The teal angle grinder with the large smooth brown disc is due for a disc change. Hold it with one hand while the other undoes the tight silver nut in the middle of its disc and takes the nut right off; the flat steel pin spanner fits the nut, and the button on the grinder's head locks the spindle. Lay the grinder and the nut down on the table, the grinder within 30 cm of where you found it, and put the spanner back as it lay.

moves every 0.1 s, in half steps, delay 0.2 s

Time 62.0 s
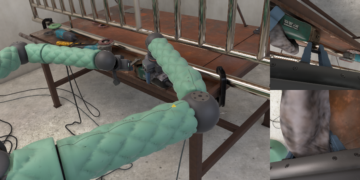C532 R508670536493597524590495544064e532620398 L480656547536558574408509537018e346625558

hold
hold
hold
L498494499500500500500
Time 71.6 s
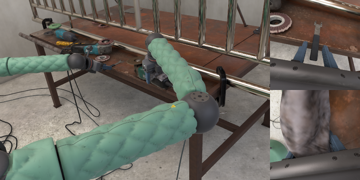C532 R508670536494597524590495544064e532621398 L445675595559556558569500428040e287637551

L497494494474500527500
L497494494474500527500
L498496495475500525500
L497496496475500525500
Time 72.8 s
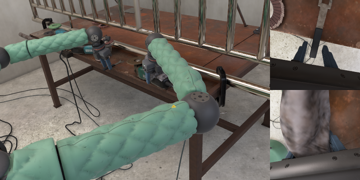C532 R508670536494597524590495544064e532621398 L445676594511599511569500428040e317628558

L499496497490500511500
hold
L499496497499500502500
hold
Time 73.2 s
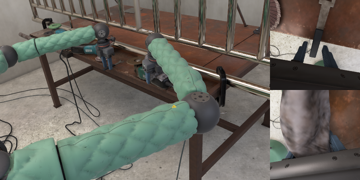C532 R508670536494597524590495544064e532621398 L445676595500600500569500428040e323628559

hold
hold
hold
L499496497500500500460
hold
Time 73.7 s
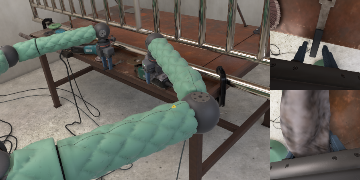C532 R508670536494597524590495544064e532621398 L445676595500600500569500428040e323628559

L499498497
hold
hold
hold
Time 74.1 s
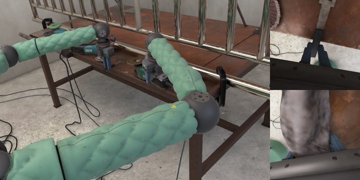C532 R508670536494597524590495544064e532621398 L445676595500600500569500428018e323628559

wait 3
L499492497
L501486498
L503478499500506500500
L502476501500512500500
L501480507503522499500
L502488513503530499500e524496501
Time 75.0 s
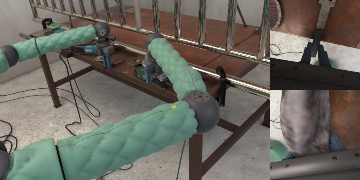C532 R508670536493597524590495544064e532621398 L445674595500600499567500426018e324627559

L504492514500534500500e527498501
L504494514500536500500e527500501
L503496515500538500500
L503494515500538500500
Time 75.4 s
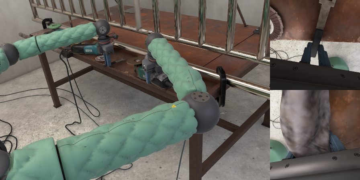C532 R508670536494597524590495544064e532621398 L446672598500600500548500412018e325625559

L504494514501538498500
L504494514503538499500
L504496514502536501500
L504496514500536500500
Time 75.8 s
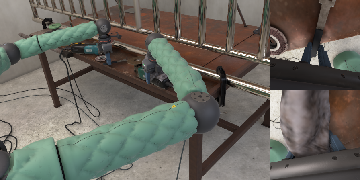C532 R508670536494597524590495544064e532621398 L447672602500600500521500402018e327625559

L504494514500538500500
L503494515500538500500e530500500
L504494514500538500500e530498500
L503494515501538498500e531502501
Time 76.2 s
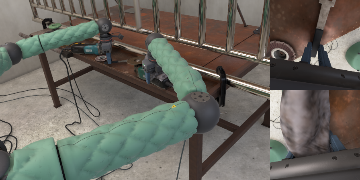C532 R508670536494597524590495544064e532621398 L448672605500600500493500400018e330625559

L503494515501536498500e530504500
L504496514502536501500e532504499
L504496514502538501500e530504498
L504496514500538500500e530502498
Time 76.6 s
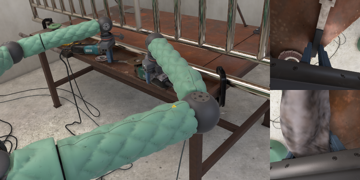C532 R508670536494597524590495544064e532621398 L448672609500600500465500406018e332624559

L504494514500536500500
L504496514500536500500
L503500511500532500500
L502504510501524498500
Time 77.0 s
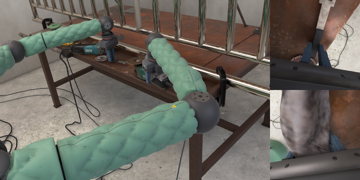C532 R508670536494597524590495544064e532621398 L450672613500600500440500420018e334623559

L502508505501514498500
L500510500500506500500
L500508496
L500504496502502501516
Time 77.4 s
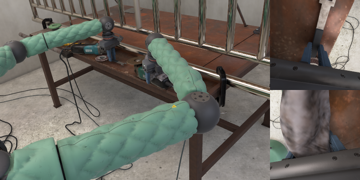C532 R508670536494597524590495544064e532621398 L450674615500600500428500431018e335624559

L499500497
L499496497500500500500
hold
hold
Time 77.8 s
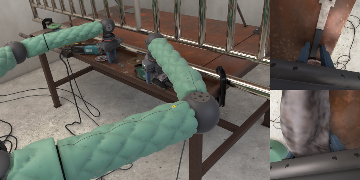C532 R508670536494597524590495544064e532621398 L450676615500600500427500431034e335624559

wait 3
L501486498
L501474498500500500476
L504460493500504500500
L507450488501508498500
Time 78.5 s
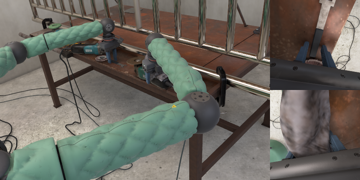C532 R508670536494597524590495544064e532621398 L450675615500600500427500431034e336624559

L515446481501516498500
L523448474499526497500
L529456466499532497500e535486498
L530458464499536497500
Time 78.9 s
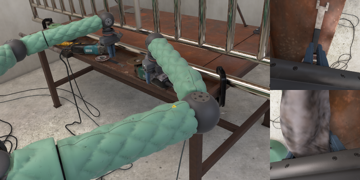C532 R508670536494597524590495544064e532621398 L453665612501600500421501438010e337620559

L531458462499536497500
L532458460499536497500
L532464460499536497500
L532468460499536497500
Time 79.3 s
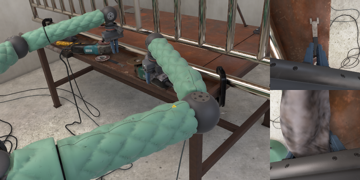C532 R508670536494597524590495544064e532621398 L459657605503600499408502461010e341617559

L531476462499538497500
L531484462497538496500
Re493508512 L532492460497536496500e540502494
L532496460499536497500
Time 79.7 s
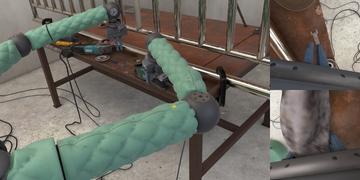C532 R508670536494597524590495544064e532621398 L466651597504600497401504489010e346616558

L532496460500536496500
L532498460499536497500
L531496462499536497500
L531496462499536497500
